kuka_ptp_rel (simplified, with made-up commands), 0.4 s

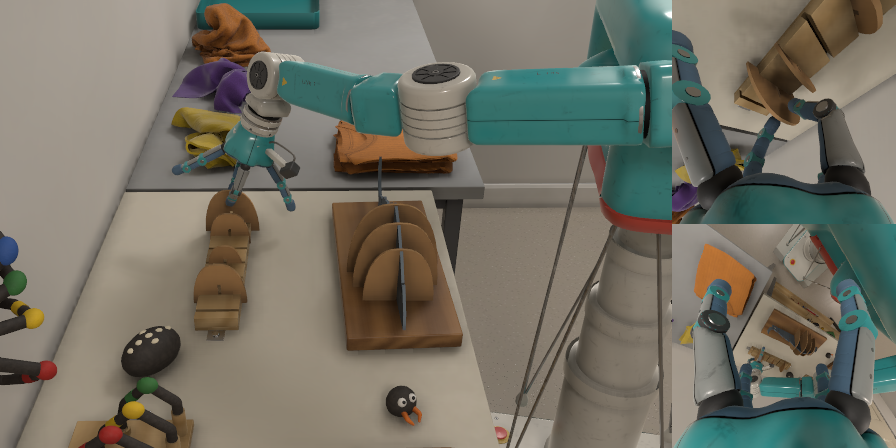R joints 122 47 -55 109 135 -104 11, 248 -80 440, 0 0 -100, 0 100 0, 126, tips 0 -73 123, 72 0 123, 0 72 123, -72 0 123. L joints 83 15 -72 38 66 -70 -36, 676 111 76, 36 7 -93, -20 98 0, 17, tips 0 15 123, 96 0 108, 0 -15 123, -94 0 111. Torso joints 428. Camera 333 1101 682, 15 -83 -54, -98 -18 1

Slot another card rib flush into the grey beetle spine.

L: PTP_REL {A1 0.12, A2 -0.26, A3 -0.15, A4 -0.47, A5 -0.27, A6 0.20, A7 -0.08}
L: GRIP(1.9)
L: SET_thumb({thumb_x 0.0, thumb_y -9.2, thumb_z 0.2})
L: SET_middle({middle_x 0.0, middle_y 7.8, middle_z 0.3})
L: SET_ring({ring_x 1.0, ring_y 0.0, ring_z 0.9})
